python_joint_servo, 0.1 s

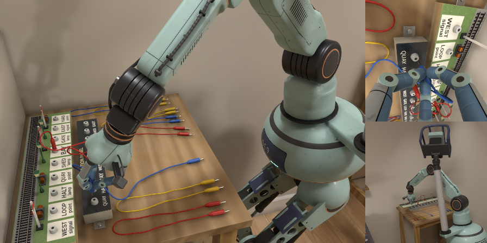R joints -23 29 90 -40 38 77, 586 168 95, 43 -18 -89, 80 -38 46, 5, tips 0 -9 145, 9 3 146, -12 5 147. Torso joints 193. Base. Camera 557 744 612, -24 -80 -55, -96 29 0
arm.servo_j([-0.409, 0.514, 1.564, -0.705, 0.661, 1.348])
arm.gripper.move(0.005)
arm.move_thumb(0.000, -0.009, 0.145)
arm.move_index(0.009, 0.003, 0.146)
arm.move_middle(-0.012, 0.005, 0.147)
torso.move(0.193)
base.move(0.000, 0.000, 0.000)

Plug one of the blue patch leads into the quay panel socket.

arm.gripper.move(0.000)
arm.move_thumb(0.000, -0.001, 0.141)
arm.move_index(-0.005, -0.003, 0.138)
arm.move_middle(0.003, -0.002, 0.139)
